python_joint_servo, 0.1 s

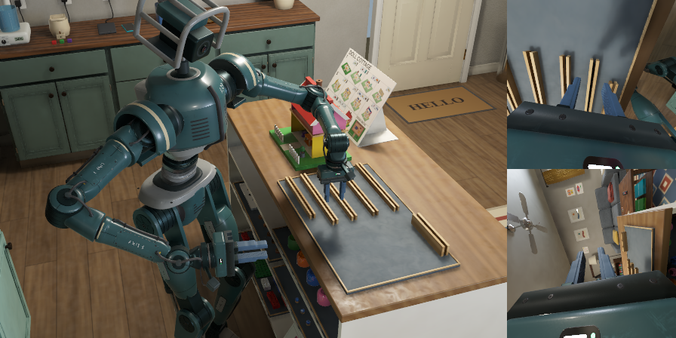R joints 38 84 -67 109 42 29 -61, 489 -287 275, 74 68 -1, -1 0 -100, 24. L joints 54 49 -67 104 -114 89 5, 436 233 103, 1 0 -100, -71 -70 -1, 40. Torso joints 470. Base. Camera 1095 -1196 1213, -48 69 -54, 83 55 -2
right.servo_j([0.666, 1.462, -1.171, 1.904, 0.738, 0.498, -1.058])
right.gripper.move(0.024)
left.servo_j([0.934, 0.857, -1.177, 1.815, -1.994, 1.561, 0.087])
left.gripper.move(0.040)
torso.move(0.470)
base.move(0.000, 0.000, 0.000)

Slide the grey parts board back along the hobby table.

right.servo_j([0.666, 1.461, -1.171, 1.904, 0.738, 0.498, -1.057])
left.servo_j([0.889, 0.827, -1.189, 1.757, -2.033, 1.516, 0.169])
